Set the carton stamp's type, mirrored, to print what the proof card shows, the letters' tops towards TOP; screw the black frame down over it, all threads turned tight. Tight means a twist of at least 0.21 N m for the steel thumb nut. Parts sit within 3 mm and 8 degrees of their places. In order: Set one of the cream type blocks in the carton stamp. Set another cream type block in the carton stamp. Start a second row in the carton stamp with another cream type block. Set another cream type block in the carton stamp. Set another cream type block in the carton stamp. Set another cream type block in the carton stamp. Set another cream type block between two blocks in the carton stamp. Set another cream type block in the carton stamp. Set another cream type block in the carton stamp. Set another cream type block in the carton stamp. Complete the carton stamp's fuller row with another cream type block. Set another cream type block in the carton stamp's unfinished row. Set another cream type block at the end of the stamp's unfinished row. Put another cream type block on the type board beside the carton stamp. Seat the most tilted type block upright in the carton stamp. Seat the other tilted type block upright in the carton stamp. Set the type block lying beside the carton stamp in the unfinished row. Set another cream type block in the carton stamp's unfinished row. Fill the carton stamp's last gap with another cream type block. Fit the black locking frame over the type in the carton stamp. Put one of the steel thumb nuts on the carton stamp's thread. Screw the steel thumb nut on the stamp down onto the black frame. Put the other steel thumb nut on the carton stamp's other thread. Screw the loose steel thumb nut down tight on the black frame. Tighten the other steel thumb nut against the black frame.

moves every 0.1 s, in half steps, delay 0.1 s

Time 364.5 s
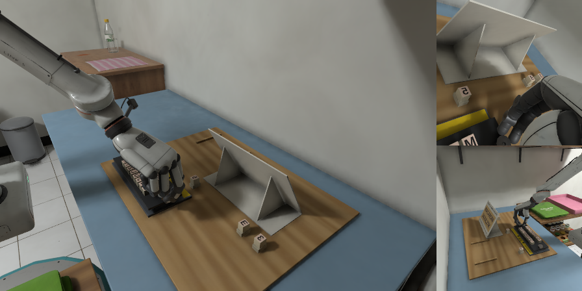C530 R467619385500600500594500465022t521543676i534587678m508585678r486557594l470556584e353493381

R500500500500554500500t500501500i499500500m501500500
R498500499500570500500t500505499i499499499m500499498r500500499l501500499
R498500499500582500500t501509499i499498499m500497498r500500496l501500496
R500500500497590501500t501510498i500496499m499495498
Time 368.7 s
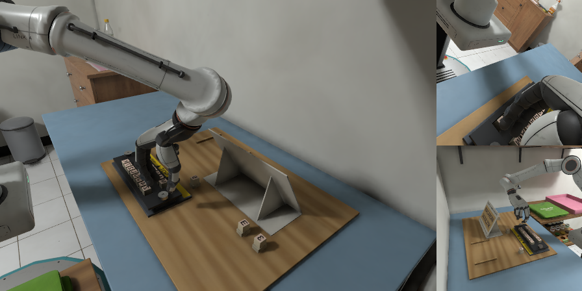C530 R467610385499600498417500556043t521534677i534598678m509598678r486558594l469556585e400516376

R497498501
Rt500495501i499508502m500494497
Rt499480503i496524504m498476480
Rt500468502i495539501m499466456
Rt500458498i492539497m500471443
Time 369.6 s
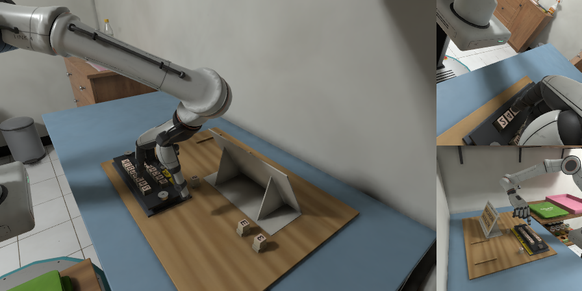C530 R467610385498600498417500556099t522485675i522647677m509563609r486558594l469556585e400516376

hold
Rt500509501i500489502
R498498499501496498500t500514501i500483502
R498498499501490498500t500515501i500483502
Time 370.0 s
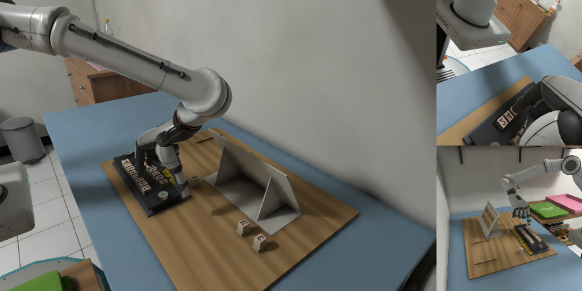C530 R467610385499600499416500555086t522493676i522638678m509562606r486558594l469556585e400516376

R497498501500486500500t500513500i500487500
R497498501500482500500t500513500i500488500
R497498501498478499500t500514500i500489500
R498498499498476499500t500513500i500488499
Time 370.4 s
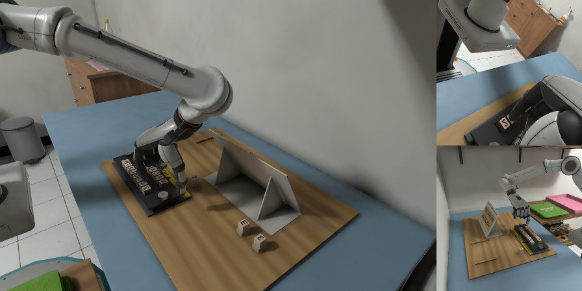C530 R467610385500600498410500543060t522510677i522621678m509562606r486558594l469556585e401516378

R498498499499474502500t500511499i500488493
R497498501499474502500t500509495i500488486
R497500501500474500500t500509488i502488480
R497500501500472500500t501509483i502490485
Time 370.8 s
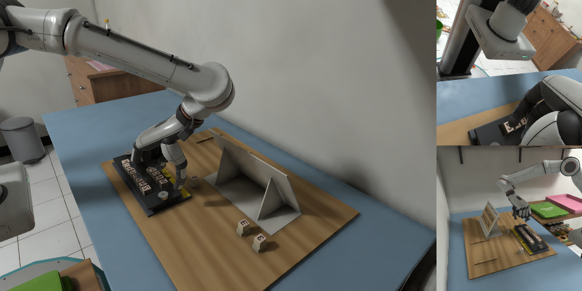C530 R467610385500600499403500524038t522524671i522604664m509562606r486558594l469556585e402517381

R498498499498472499500t500504491i501497493
R498498499498474499500t501505490i500497499
R496498500500474500500t501505494i500497500
R497498501499472502500
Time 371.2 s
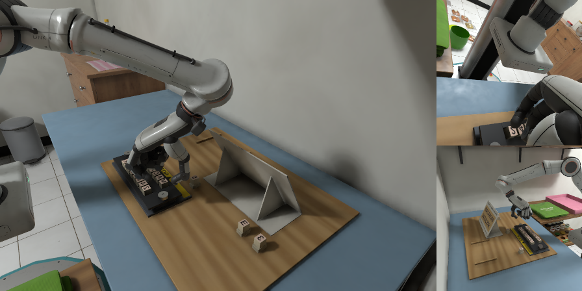C530 R467610385500600499400500503027t523532657i524598657m509562606r486558594l469556585e402517383

R498498499497472501500t500503498
R498500499498474499500t500502499
R496498500500474500500t500502500
R496496500500474500500t501502500
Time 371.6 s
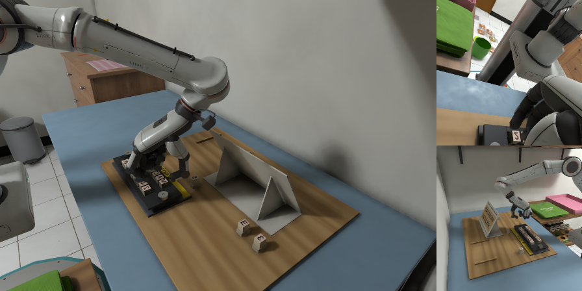C530 R467610385500600498402499482023t523535655i524596656m509562605r486558594l469556585e401516386

R497498501498472499500
R497498501498472499500
R498498499500474500500t500501500
R498498499500474500500
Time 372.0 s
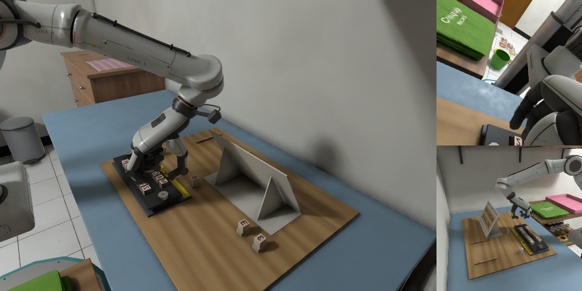C530 R467610385500600498408500461021t524536655i524596656m509562605r486558594l469556585e399515388

R498498499500472500500
R496498500500472500500
R496498500498472499500
R497498501498474499500
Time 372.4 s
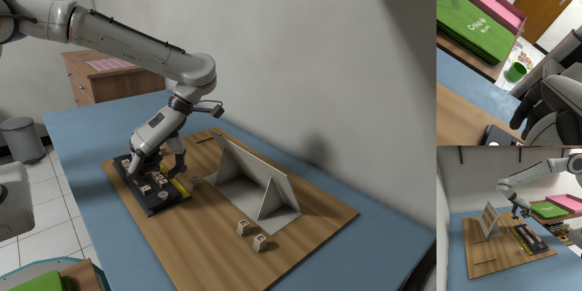C530 R467610385500600498418499442021t524537655i524596656m509562605r486558594l469556585e395512390

R498498499500474500500
R498500499500474500500
R498502499500474500500
R498506499500476500500
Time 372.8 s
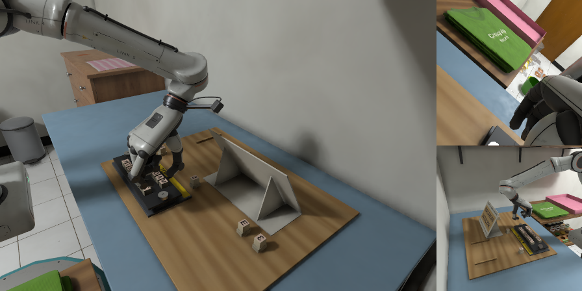C530 R467610385500600499432499427021t524537655i524596656m509562605r486558594l469556585e392510392

R496514499500482500500
R497520501501488498500
R497520501
R498516499498498499500
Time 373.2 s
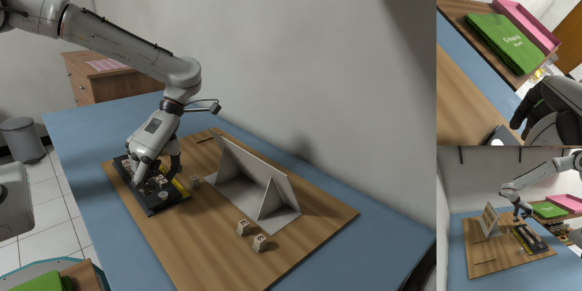C530 R467614385501600499440500420021t524537655i524596656m509562605r486558594l469556585e391509392

R499514497
R498510499
hold
R498498499
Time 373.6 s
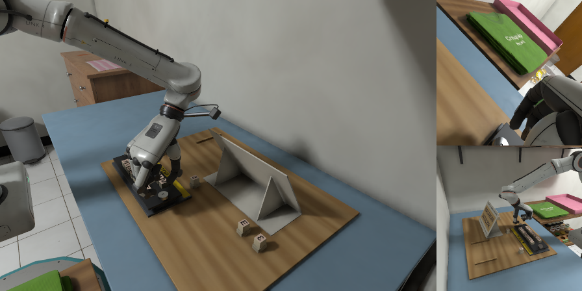C530 R467617385501600498440499420021t524537655i524596656m509562605r486558594l469556585e392510393

hold
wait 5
R496508500
R496518500
R498522499
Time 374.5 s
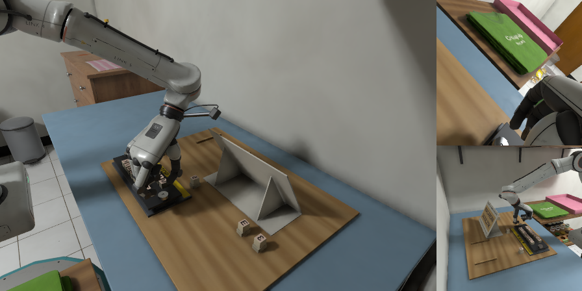C530 R467618385501600498440499420021t524537655i524596656m509562605r486558594l469556585e392510393

R498520499
R498512499502498501500
R498506499
hold
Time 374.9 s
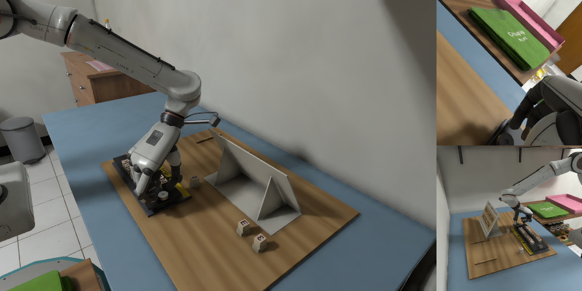C530 R467622385500600499440499420021t524537655i524596656m509562605r486558594l469556585e394511393

hold
R498498499
hold
Rt500503500i500497500
Rt500505500i500495500
hold
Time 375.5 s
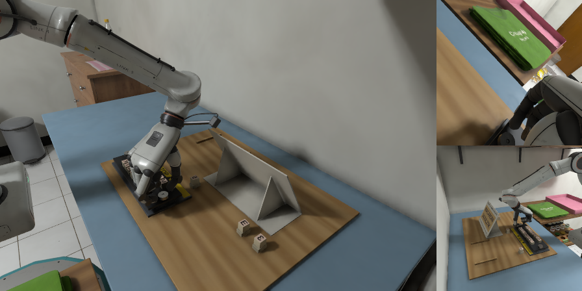C530 R467622385500600499441499420019t524538655i524595656m509561605r486558594l469556585e394511393

Ri500495500
Rt500502500i500495500
Ri501495500
Rt500502500i501495500
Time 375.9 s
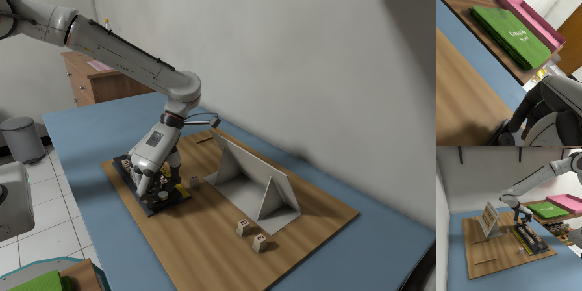C530 R467622385500600499441499420012t524542655i525590657m509561605r486558594l469556585e394511393

Rt500503500i501495500
Rt500504500i500495500
Rt500504500i500499500
Rt500502499i500496498
